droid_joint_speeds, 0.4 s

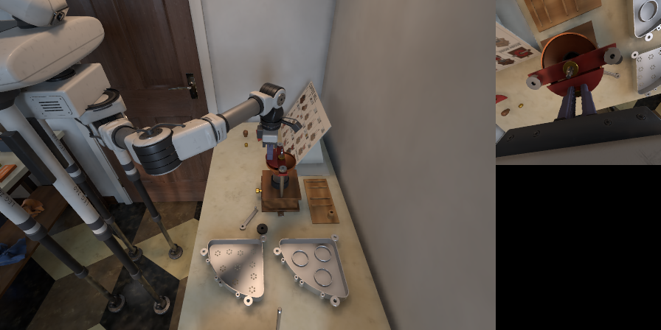R joints 49 103 -89 96 -76 90 54, 763 -1 233, -1 0 -100, -11 -99 0, 12. Torso joints 668. Base. Camera 720 -667 786, -4 74 -67, 100 1 -5

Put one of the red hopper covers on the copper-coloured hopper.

[-0.01, -0.02, -0.03, -0.02, -0.02, -0.02, -0.01, 1.00, 0.000, 0.000, 0.000, 0.000]
